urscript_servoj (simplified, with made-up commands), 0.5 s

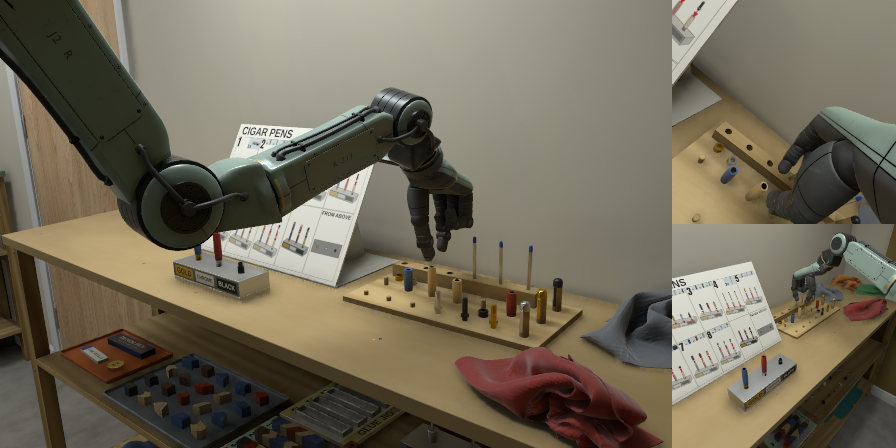R joints -8 22 85 12 -70 -19, 712 150 101, 4 2 -100, 89 45 4, 13, tips 19 34 148, 21 79 150, 8 53 90, -13 48 80. Torso joints 766. Camera 134 -702 414, 41 88 -26, 90 -43 -4
servoj([-0.1403, 0.3903, 1.4829, 0.2163, -1.2173, -0.3272])
rq_move(227)
set_thumb([0.019, 0.034, 0.148])
set_index([0.021, 0.079, 0.150])
set_middle([0.008, 0.053, 0.090])
set_ring([-0.013, 0.048, 0.080])
set_torso([0.766])

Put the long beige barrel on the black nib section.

servoj([-0.1487, 0.3808, 1.4670, 0.2100, -1.1862, -0.3245])
set_index([0.021, 0.078, 0.150])
set_middle([0.008, 0.053, 0.089])
set_ring([-0.013, 0.048, 0.079])
